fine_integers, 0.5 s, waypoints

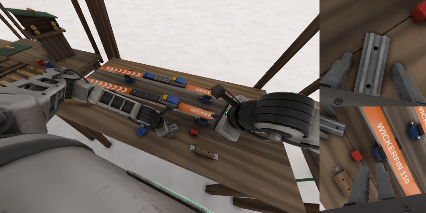R 371 -69 192, 45 22 -87, 88 -25 39, 13. L 359 86 17, 34 -34 -88, -70 -71 0, 66. Base. Head 23 52. Camera 110 29 518, 57 24 -78, 39 -92 0
37056,-6907,19230,22742,18455,7593,1281,35911,8628,1683,26578,-10873,6843,6571,0,0,0,3995,8989

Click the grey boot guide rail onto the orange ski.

37056,-6911,19226,22743,18454,7593,1282,35912,8622,2281,26580,-10873,6840,2571,-9,-1,-2,3995,8982
